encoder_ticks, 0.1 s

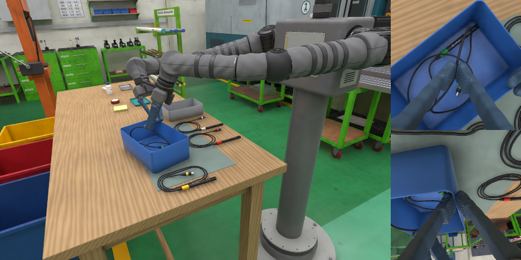R joints 70 33 -56 52 -119 114 58, 655 -235 91, -9 58 -81, -99 -16 -1, 2. L joints 85 -11 -83 40 -131 80 -8, 722 -148 114, 38 -21 -90, -60 -80 -6, 1. Camera 956 670 487, -42 -80 -43, -87 49 -5
2843,2428,1410,2641,692,3349,2709,2,3015,1927,1100,2508,553,2953,1958,1

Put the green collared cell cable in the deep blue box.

2844,2428,1410,2641,692,3349,2709,0,2970,1948,1103,2514,529,2928,2061,2
